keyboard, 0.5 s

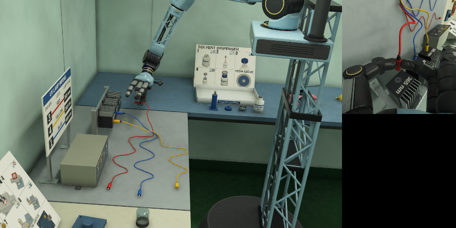R -129 781 1869, -20 68 -70, -20 -73 -65, 5, tips 0 -16 157, 30 103 174, 0 12 159, -30 94 176. Camera 898, 2 41 91, 100 -6 0

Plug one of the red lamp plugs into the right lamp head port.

> a37 f16 k5 q7 j6 x5 thumb 0 -1 2 middle 0 2 2 ring 0 -1 1
